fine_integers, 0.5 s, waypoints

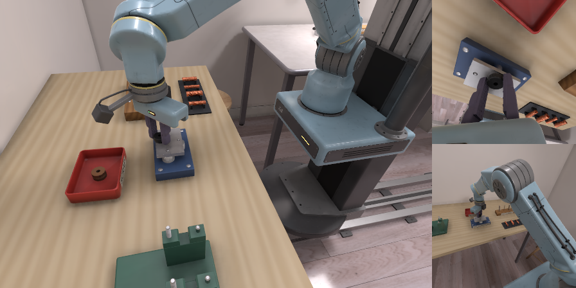R 626 216 64, 0 1 -100, 68 -73 0, 25. Base. Camera 609 643 384, -20 -74 -64, -97 23 4
62562,21628,6391,-29207,-11420,-27,2455,0,0,0

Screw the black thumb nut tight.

61510,21372,6380,-31212,2904,33,1584,-4,-2,-1
